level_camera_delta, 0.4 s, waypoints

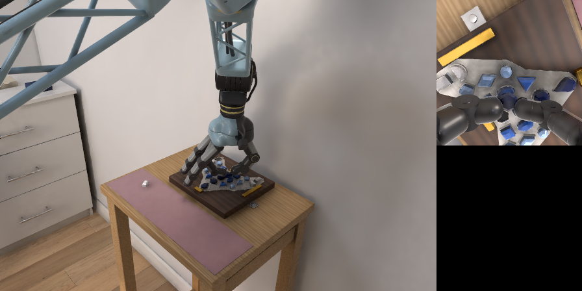R 45 523 801, 0 100 -1, -98 0 -22, 11, tips 0 -19 158, 30 115 164, 0 15 160, -30 116 164. Camera 1449, 2 48 88, 100 -3 0

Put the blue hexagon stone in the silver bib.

R500503535501497499498t500501500i500501500m500499500r500501499
